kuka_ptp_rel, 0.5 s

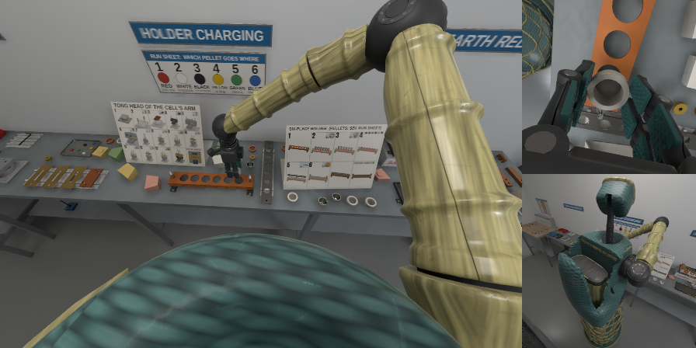R joints 111 -7 53 99 -70 -51 -6, 578 245 981, 0 -2 -100, 99 13 -1, 44. Torso joints 798. Base. Camera 121 18 1637, 57 14 -81, 23 -97 0

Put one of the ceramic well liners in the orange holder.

PTP_REL {A1 -3.83, A2 -4.57, A3 -0.91, A4 -4.93, A5 -1.35, A6 0.61, A7 -1.14}
GRIP(39.7)
